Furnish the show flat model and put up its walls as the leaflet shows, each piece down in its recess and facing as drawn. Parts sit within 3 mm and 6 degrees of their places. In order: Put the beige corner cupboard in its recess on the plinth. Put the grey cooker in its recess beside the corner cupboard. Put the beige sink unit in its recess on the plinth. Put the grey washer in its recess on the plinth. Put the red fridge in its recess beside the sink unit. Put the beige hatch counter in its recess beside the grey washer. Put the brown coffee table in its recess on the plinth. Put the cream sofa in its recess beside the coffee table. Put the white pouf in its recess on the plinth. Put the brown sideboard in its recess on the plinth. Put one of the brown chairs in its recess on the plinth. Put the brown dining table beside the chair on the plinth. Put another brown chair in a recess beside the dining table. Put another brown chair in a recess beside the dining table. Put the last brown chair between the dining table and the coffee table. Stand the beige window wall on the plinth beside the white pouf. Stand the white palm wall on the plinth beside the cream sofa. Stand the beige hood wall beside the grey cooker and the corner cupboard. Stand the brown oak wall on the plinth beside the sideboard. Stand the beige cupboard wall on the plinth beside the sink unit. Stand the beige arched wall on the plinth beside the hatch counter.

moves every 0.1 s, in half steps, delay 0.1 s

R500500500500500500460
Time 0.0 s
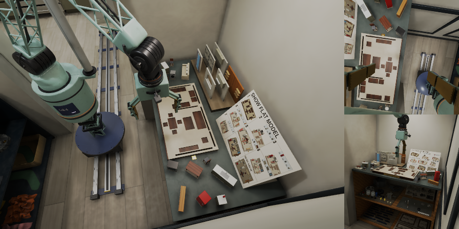C557 R477671362500600500402500479176e391515401

R492500494500500500460
R478500486500500500460
R456500475500500500460
R439498464500500500460
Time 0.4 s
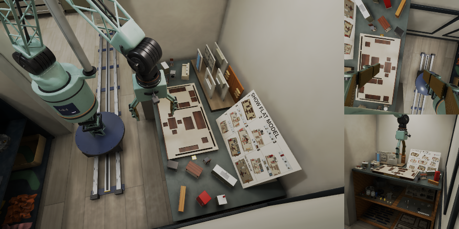C557 R474671360500600500402500479146e390515401

R423498455500500500460
R412498446500502500460
R403500442499502502460
R399498441499502502460
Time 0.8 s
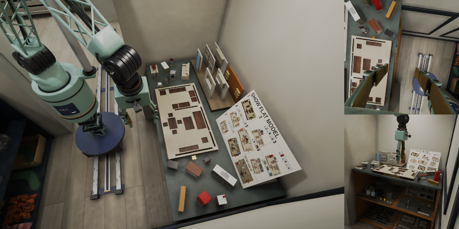C557 R455671349501600500402501480086e378510396

R401496441499502502464
R401498441498502504500
R402498440498502504500
R401500441
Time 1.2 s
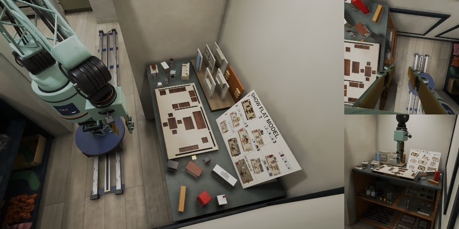C557 R435671337502600501402502481050e366506391

R399498441498502504500
R401498441
R402498440498502506500
R402498440498502506500
